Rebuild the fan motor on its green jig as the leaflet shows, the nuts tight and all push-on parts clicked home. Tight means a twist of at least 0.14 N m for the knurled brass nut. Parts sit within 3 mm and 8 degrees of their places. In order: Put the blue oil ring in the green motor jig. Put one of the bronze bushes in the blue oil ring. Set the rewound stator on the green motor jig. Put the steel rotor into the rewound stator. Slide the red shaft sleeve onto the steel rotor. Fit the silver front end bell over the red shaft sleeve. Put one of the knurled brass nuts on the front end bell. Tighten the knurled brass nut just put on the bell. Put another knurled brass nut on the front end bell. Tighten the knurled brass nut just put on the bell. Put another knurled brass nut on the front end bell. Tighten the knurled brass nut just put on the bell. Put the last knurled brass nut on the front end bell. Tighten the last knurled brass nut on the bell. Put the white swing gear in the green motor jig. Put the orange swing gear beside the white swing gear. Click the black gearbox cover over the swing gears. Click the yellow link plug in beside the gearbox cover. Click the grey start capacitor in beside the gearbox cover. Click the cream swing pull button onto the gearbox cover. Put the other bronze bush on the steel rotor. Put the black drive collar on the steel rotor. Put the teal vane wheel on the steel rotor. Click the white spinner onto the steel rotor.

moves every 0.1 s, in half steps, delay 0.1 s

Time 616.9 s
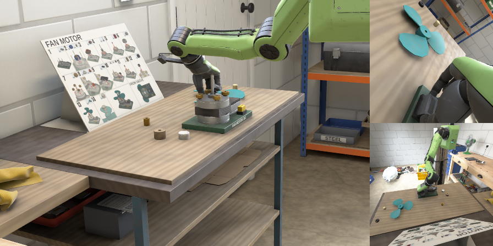C517 R516611663519597485551503586019t514523624i515569625m507545562r490544556e556556608

Rt500498500i500503500
Rt501497500i500504500
Rt501493500i500507500m500499505r500498504
Rt501495500i500504500m500499506r500497506
Ri500502500m500500506r500497507
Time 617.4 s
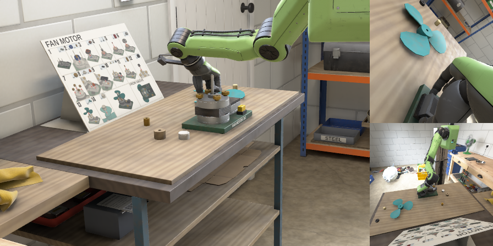C517 R516611663519597485551503586028t514517624i515576625m507544565r490542558e556557607

Rm500500506r500499505
Rm500500506r500500504
hold
Rt500501500
hold
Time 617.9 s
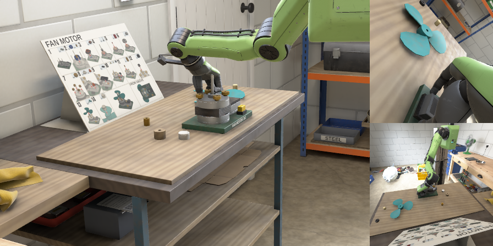C517 R516611663519597485551503586029t515516624i515577625m507544574r490540566e556557607

R500500500
R500494500500502500500
R500470500500510498500
R502444500500518498500
R502434500503516496500
R502440498
R500454498501490496500
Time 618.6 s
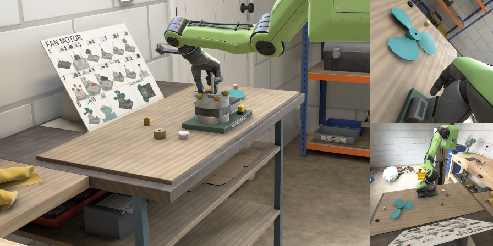C517 R516600663519597484560502580029t515516624i515577625m507544574r490540566e554553610

R500466498501474496500
R500470498503468494500
R500470498503468494500
R498466498503466494500
R499462496505466493500
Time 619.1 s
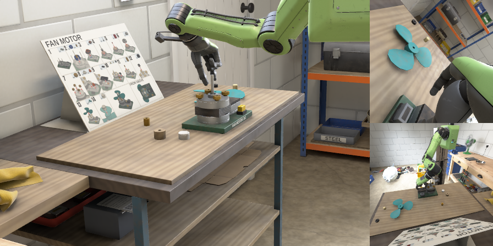C517 R516591663526596492539497592029t515516624i515577625m507544574r490540566e561553612

R499458496505468493500
R498460498507470493500
R498474498505482495500
hold
R500500500500500500500
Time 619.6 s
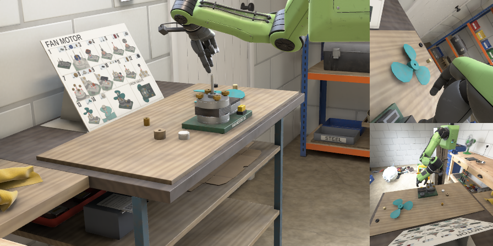C517 R516582663532595503516492598029t515516624i515577625m507544574r490540566e566552614

hold
Ri500501500
Rt500497501i501505501m499500504
Rt500488502i503513502m498505523
Rt500479500i505522500m498528544
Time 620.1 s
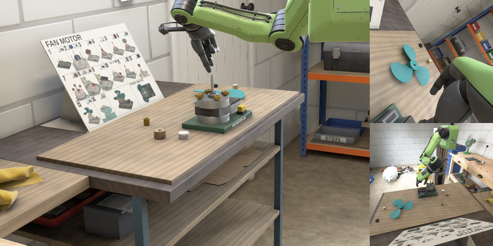C517 R516582663532595503516491598036t515512625i516583626m505543582r490540566e566552614

Rt500477498i507521498m501552543
Rt500483497i504511498m503552526
Ri503507499m501536507
Rm500517500
hold
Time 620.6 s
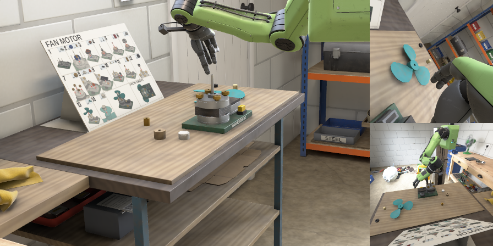C517 R516582663532595503516491598096t515488623i523605624m507604625r490540566e566552614

hold
R496498497t500502501i500499501m500499500
R477492492499500508500t500514501i500487501m500490500
R452488484497500518500t500517501i500485501m500487500
R429494477498496524500i500488500m500487500
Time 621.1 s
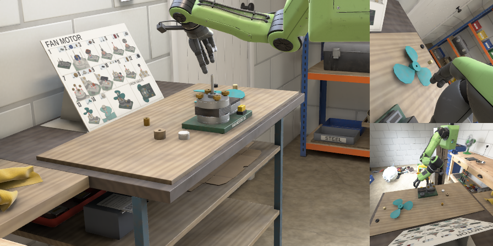C517 R511581662526597502517493598080t515500624i523594626m506597625r490540566e563552613

R417504473498492528500t500511500i500490500m500487501
R419512473496492528500t500514500i500488500m500488500
R429514477496494526500t500514500i500489500m500488500
R444514481497496520500t501511500i500489500m500488500
R458512485498496516500t501504500
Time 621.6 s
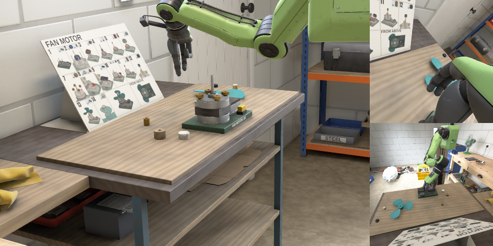C517 R492583656505600500512499599047t515517624i523579626m506580625r490540566e556555609

R477508492t501506499i500495499m500496499
R490502497t499500500i500497500m500497500
Rt499500500i500499500m500499500
Rt501511498i500493499m500493498r500500499
Rt500502500i500498500m500498500r500500501 B500500501
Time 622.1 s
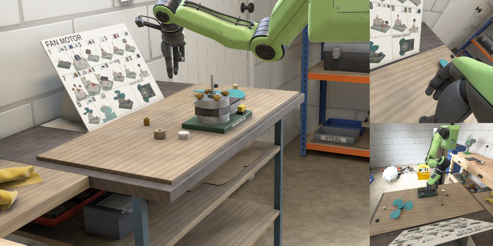C517 R488585655500600500511500599036t515522624i523572625m506572625r490540566e553556607

Rt501509498i500495499m500495499r500500499 B500500508
Rt499495501i500502500m500501501r500500501 B500500521
B500500536
R498500498i500503501m500502501 B500500549
R497500495 B500500560
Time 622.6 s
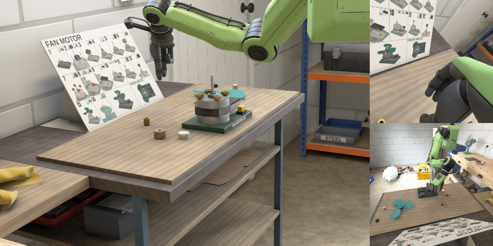C517 R477585647500600500503500600030t515524624i523570625m506570625r490540566e548556605

B500500569
R500498498500500500500 B500500574
B500500575
B500500573
R500500500 B500500569
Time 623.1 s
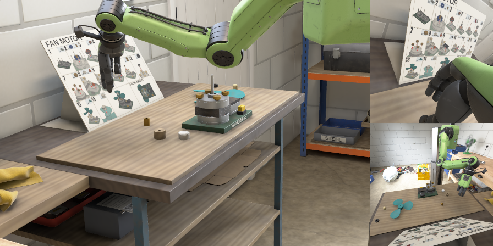C517 R441585609500600499475501597032t515523624i523571626m506570625r490540566e519556588

B500500561
B500500551
B500500538
R502500502 B500500523
B500500510
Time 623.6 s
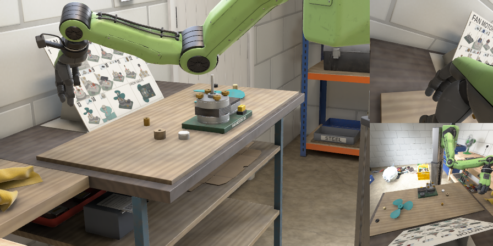C517 R425585583500600500459500591032t515523624i523571626m506570625r490540566e506556575

B497500507
B491500513
R502498500 B485500524
R502496498 B479499535
B474499545
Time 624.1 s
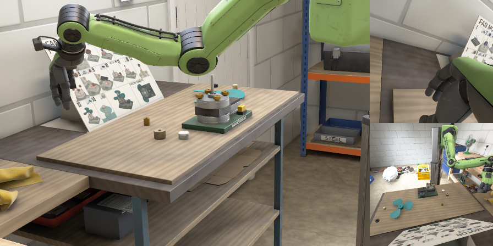C517 R425585574500600500453500588032t515523624i523571626m506570625r490540566e506556571

B469499552
R502500500 B465498559
B461498568
R502498498 B458497572
B455497576
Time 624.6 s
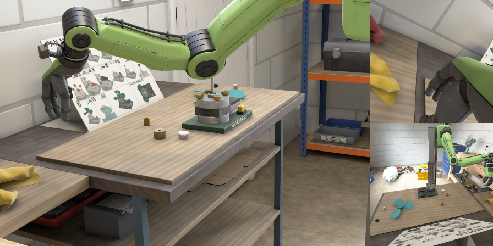C517 R429585547500600500437501577032t515523624i523571626m506570625r490540566e509556562

B453496579
R500500500 B451496582
B451496582
B452496581
B453496580
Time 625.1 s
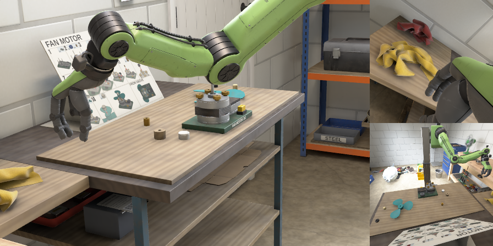C517 R448585506501600500415501552032t515523624i523571626m506570625r490540566e519556545

B454497576
B456497572
B460497567
B464497562
B468498552
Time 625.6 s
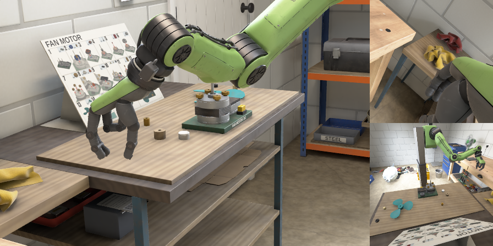C517 R472584480501600500404501528032t515523624i523571626m506570625r490540566e530556536

R498502500 B473498544
B478499536
B484499527
B490499517
R498502500
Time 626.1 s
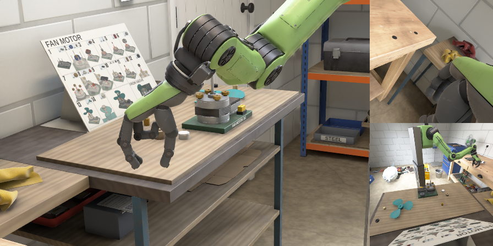C517 R484584471500600500401500517032t515523624i523571626m506570625r490540566e535556534

B499499500
B500499492
B500499484
B500499476
R500498502500500500500 B500499469
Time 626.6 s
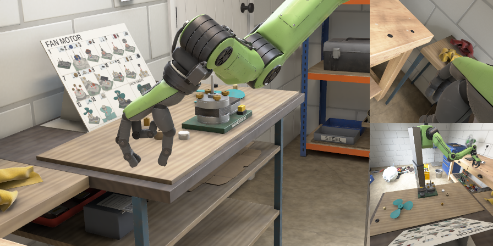C517 R481585478500600500402500521032t515523624i523571626m506570625r490540566e535556538

B500499462
B500499455
B500499448
R500500502 B500499442
B500499437
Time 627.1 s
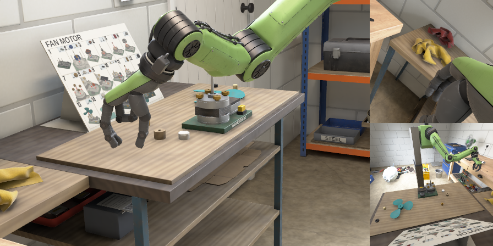C517 R470585503500600500406500535032t515523624i523571626m506570625r490540566e532556552

B500499432
R500500500500502500500 B500499427
B499499424
B499499420
R502498502 B499499417
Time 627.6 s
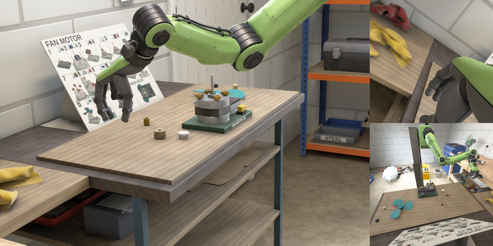C517 R460585549501600500419500559032t515523624i523571626m506570625r490540566e533556580

B499499415
B499499415
B499499413
B499499413
B499499414
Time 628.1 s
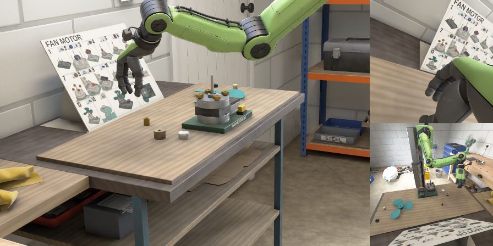C517 R467585612501600500444500583032t515523624i523571626m506570625r490540566e547556618

B499499415
B499499418
B499499420
B499499423
B499499427
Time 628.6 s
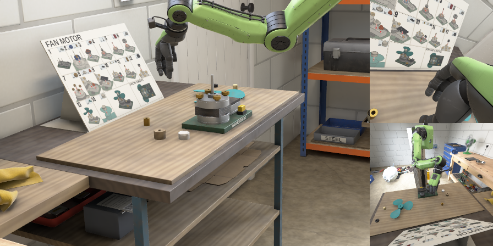C517 R487585658500600500469500595032t515523624i523571626m506570625r490540566e564556639

B499499432
R500500498 B499499436
B499499442
B499498448
B499498455
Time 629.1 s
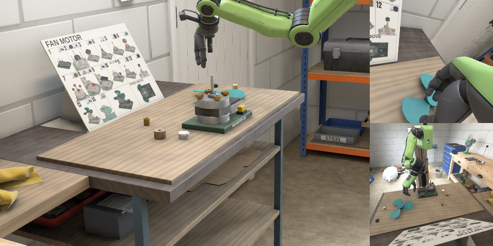C517 R516585694500600500494500600032t515523624i523571626m506570625r490540566e589556658

B499498461
B499498467
R498500498 B499498475
R498500498500498500500 B499498482
R498498498 B498498490
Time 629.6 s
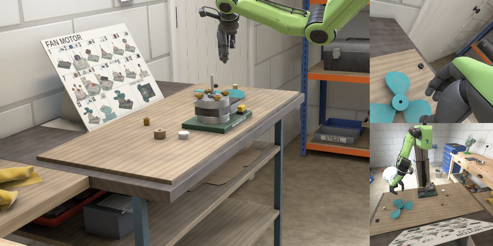C517 R530585706500600499504501600032t515523624i523571626m506570625r490540566e598556663

hold
hold
hold
hold
R510512524500508500500 B500500500
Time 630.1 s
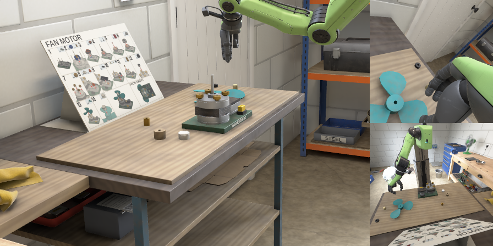C517 R532585707500600500505500600032t515523624i523571626m506570625r490540566e600556663

R521524548502518498500
R530534569502522498500
R534538582502524498500
R537540589502522500500
R538542585500518500500
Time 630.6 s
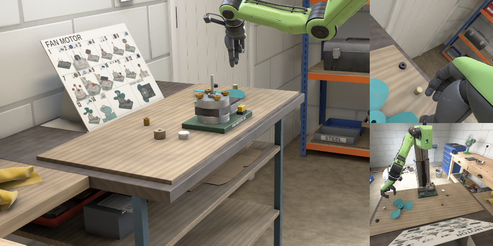C517 R540594725501600500523499597032t515523624i523571626m506570625r490540566e600552667

R535536576500512500500
R530530565500508500500
R524524552
R518518539502500502500
R509508520
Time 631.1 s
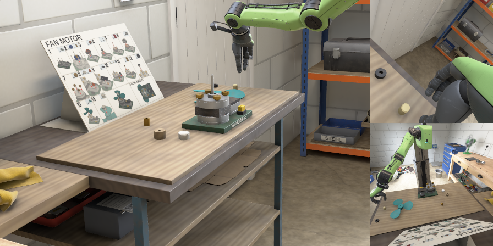C517 R547601741501600499529500596032t515523624i523571626m506570625r490540566e597546670

R503502507
hold
hold
R488514496500490500500
R478528497500478500500
R472536496500472500500
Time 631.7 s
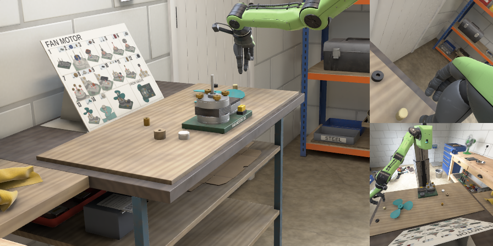C517 R546604742501600500524500597032t515523624i523571626m506570625r490540566e596547669

R474538498500472500500
R482540497500478500500
R490536498500484502500
R496528499500488502500
R498522500
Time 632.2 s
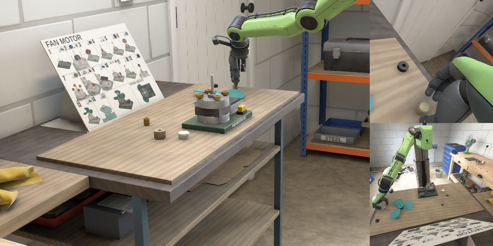C517 R541614742501600500504500600032t515523624i523571626m506570625r490540566e593547667

R500512500
R500504500502498500500
hold
R500498500500500500500
R500498500
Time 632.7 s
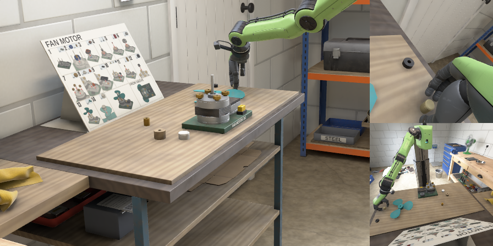C517 R541616742500600500501500600032t515523624i523571626m506570625r490540566e593547667

hold
Rt500504500i500495500m500496500
Rt500505500m500495500
Ri500494500m500495500
Rt500504500i500494500m500495500
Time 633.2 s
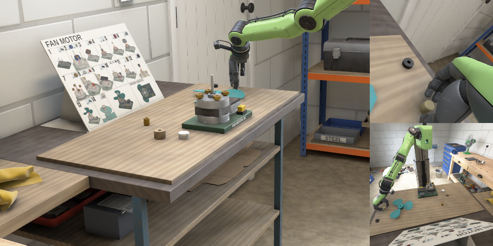C517 R541616742500600500502500600026t515526624i523567626m506567625r490540566e593547667

Rt500504500i500494500m500495500
Rt500504500i500494500m500495500
Rt500504500i500494500m500495500
Rt500504500i500494500m500495500
Rt500499500i500499499m500494499
